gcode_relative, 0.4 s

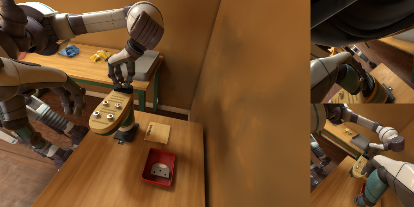R 485 -374 393, -1 0 -100, 16 99 -1, 72, tips 21 12 153, 30 105 155, 6 104 154. L 544 -48 301, 0 -2 -100, 95 -31 1, 7, tips 21 -42 153, 33 -68 155, 8 -71 155. Camera 699 -571 632, -2 77 -64, 100 6 5

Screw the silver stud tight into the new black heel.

T1 G91 G1 X0.0 Y0.0 Z0.0 A0.0 B0.0 C0.0 S72.4
T2 G91 G1 X0.6 Y-0.3 Z1.5 A0.3 B0.3 C-36.5 S0.0
